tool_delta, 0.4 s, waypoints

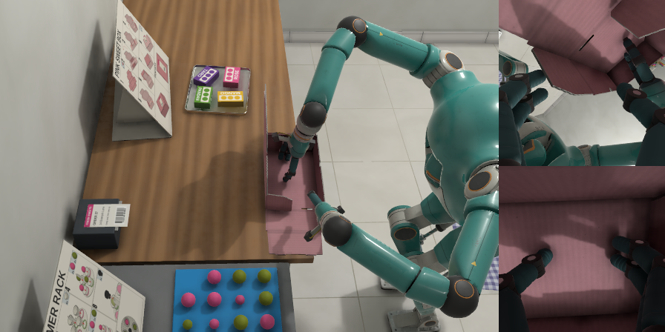R 151 1272 1154, -25 97 3, -1 -4 100, 67, tips 0 -43 146, 12 42 147, -12 42 147. L 243 1224 959, 0 62 78, -65 -60 47, 80, tips 0 49 145, 12 -48 146, -12 -48 146. Base. Camera 2094, 2 74 67, 100 -3 0

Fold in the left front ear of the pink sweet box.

R497500511499499500508t500493500i500500500m500501500 L538540513500500501501t500500500i500499500m500500500 B500500500
